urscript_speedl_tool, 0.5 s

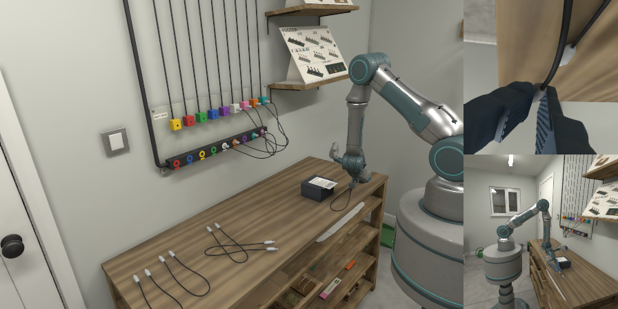R 561 648 1255, 40 65 65, -68 -26 68, 8. Base. Camera 716, -3 35 94, 100 9 0

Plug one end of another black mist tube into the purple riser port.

speedl(in_tool([-0.017, 0.015, -0.024, -0.03, 0.04, -0.03]), a=5)
rq_move(255)
set_base([0.000, 0.000, 0.000])
